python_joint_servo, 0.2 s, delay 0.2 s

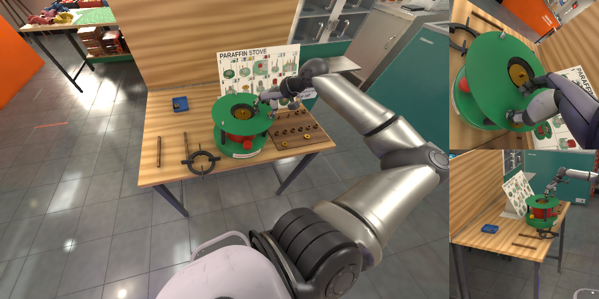R joints 143 86 49 101 -72 -66 -20, 466 -331 176, 0 0 -100, 84 55 0, 41, tips 16 11 105, 20 65 105, 5 65 106, -8 34 55. Torso joints 709. Base. Head -22 55. Camera 115 -30 563, 53 -21 -82, -38 -93 0
arm.servo_j([2.494, 1.507, 0.858, 1.769, -1.265, -1.157, -0.351])
arm.gripper.move(0.041)
arm.move_thumb(0.016, 0.011, 0.105)
arm.move_index(0.020, 0.065, 0.105)
arm.move_middle(0.005, 0.065, 0.106)
arm.move_ring(-0.008, 0.034, 0.055)
torso.move(0.709)
base.move(0.000, 0.000, 0.000)
head.move(-0.386, 0.961)

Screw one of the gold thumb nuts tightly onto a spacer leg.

arm.servo_j([2.457, 1.426, 0.842, 1.670, -1.199, -1.111, -0.410])
arm.gripper.move(0.030)
arm.move_thumb(0.013, 0.022, 0.103)
arm.move_ring(-0.008, 0.034, 0.054)
head.move(-0.384, 0.961)
